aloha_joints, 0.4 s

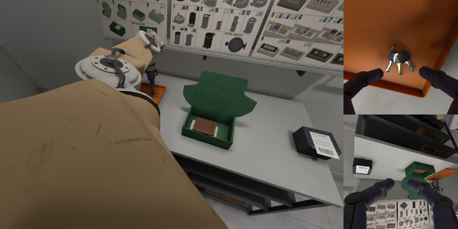R joints 90 60 -70 95 -74 32 -25, 427 -249 1087, 12 70 -70, -95 29 13, 20, tips 0 -18 146, 0 18 147. L joints 70 67 -116 19 -63 38 -58, 218 743 830, -1 0 -100, 36 93 0, 53, tips 0 36 135, 0 -34 135. Torso joints 522. Base. Head 66 50. Camera 50 72 1387, 26 59 -77, 91 -41 0
[1.224, 1.165, -2.029, 0.325, -1.095, 0.668, -1.004, 0.42, 0.000, 0.036, 0.135, 0.000, -0.034, 0.135, 1.579, 1.054, -1.223, 1.656, -1.286, 0.554, -0.430, 0.16, 0.000, -0.018, 0.146, 0.000, 0.018, 0.147, 0.522, 0.000, 0.000, 0.000, 1.151, 0.873]

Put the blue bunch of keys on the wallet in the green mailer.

[1.223, 1.164, -2.027, 0.325, -1.096, 0.666, -0.999, 0.35, 0.000, 0.031, 0.132, 0.000, -0.027, 0.130, 1.579, 1.054, -1.223, 1.656, -1.286, 0.554, -0.430, 0.16, 0.000, -0.019, 0.146, 0.000, 0.018, 0.147, 0.522, 0.000, 0.000, 0.000, 1.150, 0.873]
